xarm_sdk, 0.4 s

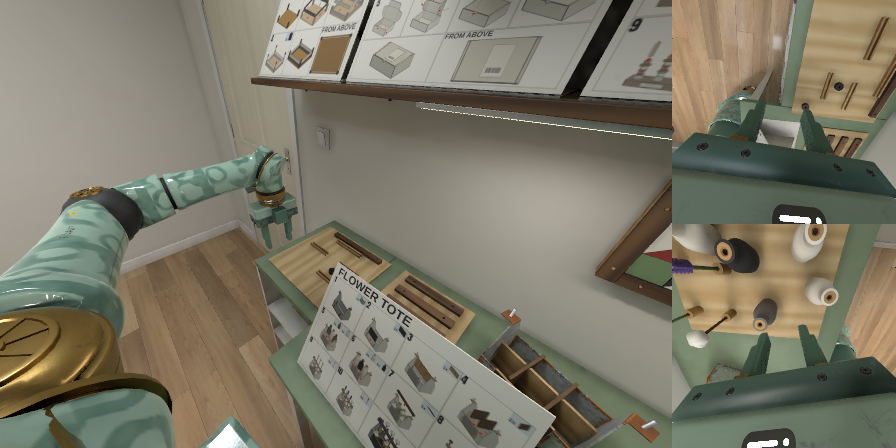R 286 -503 1008, 1 0 -100, -99 -10 -1, 40. L 450 477 1060, 0 0 -100, 96 -29 0, 50. Base. Head 35 34. Camera 116 50 1460, 68 48 -56, 57 -82 0
right.set_servo_cartesian([286.1, -503.2, 1007.5, -179.6, -0.3, -84.1])
right.set_gripper_position(311)
left.set_servo_cartesian([449.7, 476.7, 1059.9, 179.9, 0.2, 73.1])
left.set_gripper_position(384)
base.move(0.0, 0.0, 0.0)
head.move(35.0, 34.0)

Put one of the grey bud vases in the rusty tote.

right.set_servo_cartesian([286.5, -502.9, 1007.5, -179.5, -0.3, -84.1])
left.set_servo_cartesian([450.4, 477.0, 1059.3, 180.0, 0.2, 73.1])
base.move(5.8, -18.2, 6.4)
head.move(34.9, 34.1)
